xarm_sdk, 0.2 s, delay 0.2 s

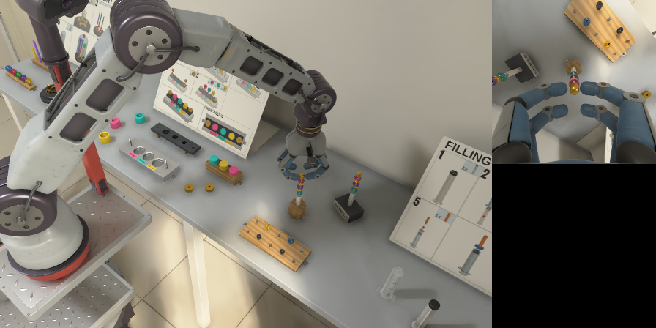R 640 515 939, 0 0 -100, -74 -67 0, 16, tips 18 -16 131, 18 16 131, -18 17 130, -18 -17 130. Camera 965 -155 1697, -43 57 -71, 79 62 2
arm.set_servo_cartesian([639.6, 514.7, 939.4, -179.8, 0.1, -48.0])
arm.set_gripper_position(108)
arm.move_thumb(18.4, -15.9, 130.6)
arm.move_index(18.4, 16.2, 130.8)
arm.move_middle(-18.4, 16.7, 130.5)
arm.move_ring(-18.4, -16.9, 130.4)

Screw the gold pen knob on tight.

arm.set_servo_cartesian([639.3, 515.2, 939.5, -179.8, 0.1, -49.1])
arm.set_gripper_position(60)
arm.move_thumb(18.4, -11.4, 128.7)
arm.move_index(18.4, 7.5, 127.5)
arm.move_middle(-18.4, 7.5, 127.5)
arm.move_ring(-18.4, -7.7, 127.5)
